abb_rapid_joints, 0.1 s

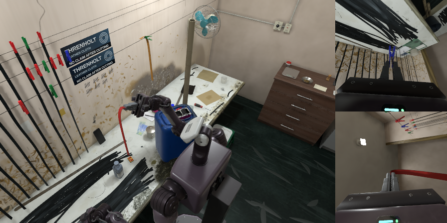R joints 60 8 -19 111 -42 5 -9, 412 89 1039, 0 88 48, 1 48 -88, 2. L joints -22 20 26 123 -3 -69 29, 433 510 462, 52 52 -68, -61 78 14, 10. Torso joints 894. Base. Camera -182 538 1706, 45 -57 -69, -78 -63 1
T_ROB_R: MoveAbsJ [60.3,7.5,-18.7,111.3,-41.6,4.8,-8.6], vmax, fine, tool0;
T_ROB_R: g_MoveTo 1.6;
T_ROB_L: MoveAbsJ [-22.2,20.0,26.4,123.2,-3.4,-68.8,29.0], vmax, fine, tool0;
T_ROB_L: g_MoveTo 10.4;
Set_torso [894.3];
Set_base [0.0,0.0,0.0];

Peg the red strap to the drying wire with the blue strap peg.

T_ROB_R: MoveAbsJ [60.6,7.7,-18.2,110.4,-41.8,5.8,-8.4], vmax, fine, tool0;
T_ROB_R: g_MoveTo 0.3;
T_ROB_L: MoveAbsJ [-25.2,23.2,23.9,126.2,1.5,-64.5,30.0], vmax, fine, tool0;
T_ROB_L: g_MoveTo 7.3;
